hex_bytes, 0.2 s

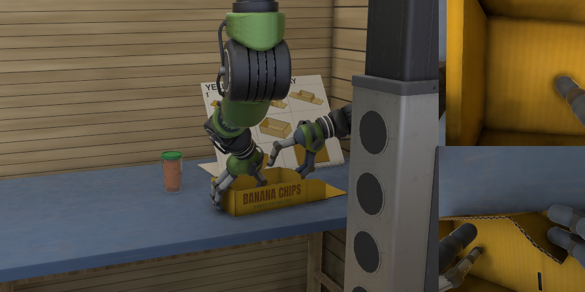R 163 422 1425, -61 78 10, 75 54 37, 66, tips 0 -42 141, 12 41 143, -12 42 142. L 38 463 1303, -16 94 30, 90 2 43, 86, tips 0 52 145, 12 -51 147, -12 -52 146. Base. Camera 1263, 0 24 97, 100 1 0

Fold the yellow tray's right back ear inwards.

7317338578027D57FC7AC8008008008008008008008008008007FC7FE80080080048380080080080080080080080D803800800800
